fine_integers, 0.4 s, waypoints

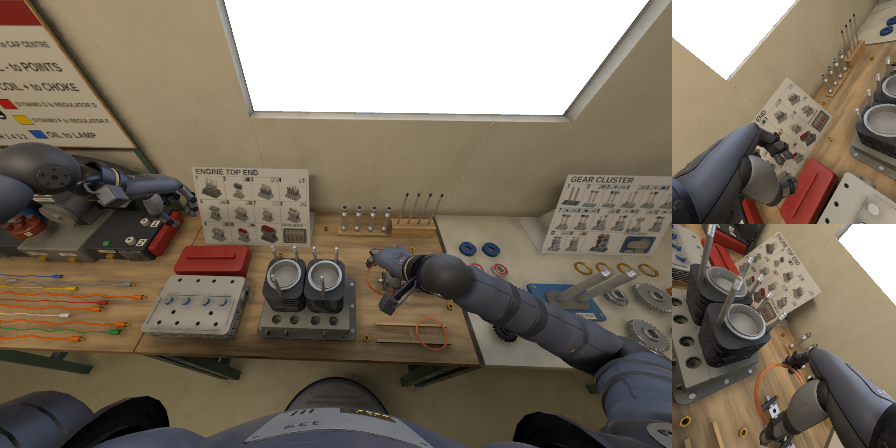R 399 -113 211, 6 -5 -100, 84 54 3, 89, tips 15 -7 125, 24 99 126, 6 96 125, -10 41 61, -22 40 56. L 469 372 353, 0 0 -100, -91 42 0, 24, tips 15 -27 124, 24 -67 125, 6 -67 125, -10 -40 66, -22 -39 59. Base. Head 2 49. Camera 128 2 740, 65 2 -76, 3 -100 0
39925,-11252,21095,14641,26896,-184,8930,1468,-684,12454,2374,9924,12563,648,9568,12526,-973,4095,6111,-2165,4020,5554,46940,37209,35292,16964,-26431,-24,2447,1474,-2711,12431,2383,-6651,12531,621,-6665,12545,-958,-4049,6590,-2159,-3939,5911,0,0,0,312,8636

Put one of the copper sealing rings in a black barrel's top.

42132,-5542,29045,12550,27921,-99,7469,1472,-376,12529,2347,9735,12593,651,9470,12528,-977,4104,6085,-2143,4020,5555,46931,37234,35252,16959,-26424,-19,2451,1487,-2749,12444,2380,-6680,12550,617,-6594,12545,-961,-4062,6593,-2141,-3940,5915,2,1,0,313,8636
